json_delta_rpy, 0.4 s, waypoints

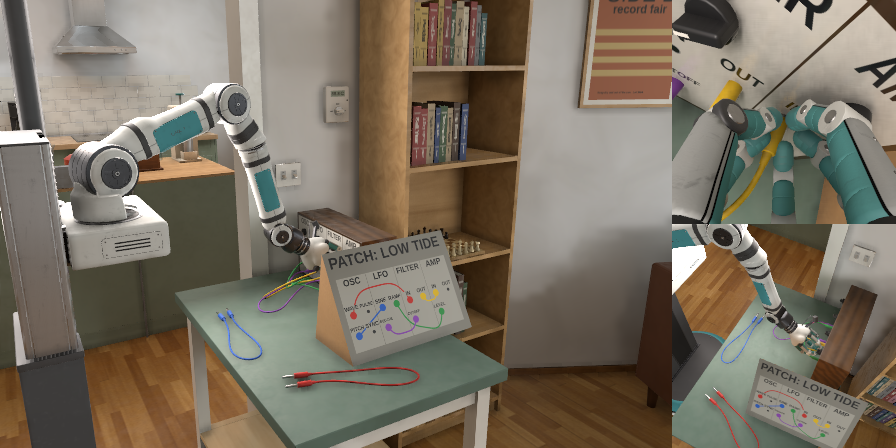R 735 134 131, 82 0 -57, -18 -95 -25, 17, tips 0 -16 146, 15 -5 146, 9 13 147, -11 14 147, -18 -7 148. Base. Camera -113 -1311 735, 48 83 -27, 86 -50 -1

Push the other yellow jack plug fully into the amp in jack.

{"arm": {"position": {"x": 13.9, "y": 1.0, "z": 2.6}, "rotation": {"roll": 0.1, "pitch": -0.9, "yaw": 0.0}, "grip": 0.12, "thumb": {"thumb_x": 0.0, "thumb_y": -0.4, "thumb_z": -0.5}, "index": {"index_x": 0.3, "index_y": 0.0, "index_z": 0.1}, "middle": {"middle_x": -0.5, "middle_y": 0.1, "middle_z": -0.5}, "ring": {"ring_x": 1.1, "ring_y": -38.0, "ring_z": -24.0}, "little": {"little_x": 21.1, "little_y": 33.0, "little_z": -23.1}}, "base": {"forward": 0.4, "left": 0.1, "turn_left": 0.0}}
